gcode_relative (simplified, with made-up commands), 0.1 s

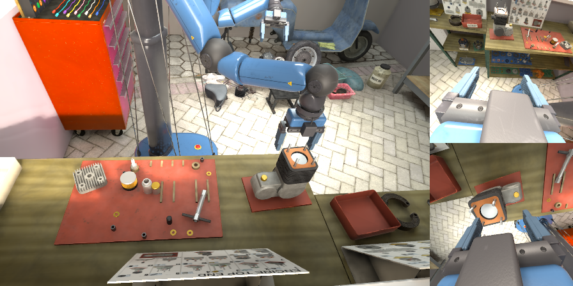R 644 -350 262, 2 1 -100, -87 -49 -2, 91. L 408 190 316, 33 -77 -54, -92 -39 0, 94. Base. Camera 612 -946 803, -24 65 -72, 90 43 8

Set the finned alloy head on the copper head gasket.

T1 G91 G1 X-19.8 Y-12.7 Z-0.7 A0.3 B-0.5 C-3.8 S51.2
